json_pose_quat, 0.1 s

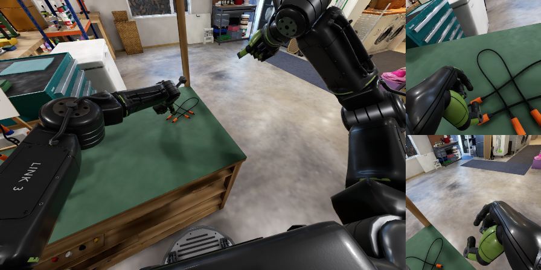R 562 -255 333, 57 41 -71, 58 -82 0, 13, tips 17 27 106, 17 67 108, 6 43 74, -10 40 66, -22 39 59. L 691 37 37, 17 -18 -97, -71 -70 1, 13, tips 17 -27 106, 17 -67 108, 7 -44 74, -10 -40 66, -22 -39 59. Base. Camera 101 -18 490, 65 -14 -74, -21 -98 0
{"right": {"position": [0.562, -0.255, 0.333], "rotation": [0.116, -0.881, -0.280, -0.363], "gripper": 0.013, "thumb": [0.017, 0.027, 0.106], "index": [0.017, 0.067, 0.108], "middle": [0.006, 0.043, 0.074], "ring": [-0.010, 0.040, 0.066], "little": [-0.022, 0.039, 0.059]}, "left": {"position": [0.691, 0.037, 0.037], "rotation": [0.051, 0.915, -0.383, 0.113], "gripper": 0.013, "thumb": [0.017, -0.027, 0.106], "index": [0.017, -0.067, 0.108], "middle": [0.007, -0.044, 0.074], "ring": [-0.010, -0.040, 0.066], "little": [-0.022, -0.039, 0.059]}, "base": [0.000, 0.000, 0.000]}

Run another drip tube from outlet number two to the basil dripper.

{"right": {"index": [0.017, 0.066, 0.108], "middle": [0.006, 0.043, 0.075], "ring": [-0.010, 0.040, 0.065], "little": [-0.021, 0.040, 0.059]}, "left": {"position": [0.691, 0.037, 0.034], "rotation": [0.050, 0.916, -0.381, 0.113], "gripper": 0.014, "thumb": [0.017, -0.026, 0.106], "middle": [0.007, -0.043, 0.074], "ring": [-0.010, -0.040, 0.065], "little": [-0.021, -0.039, 0.059]}}
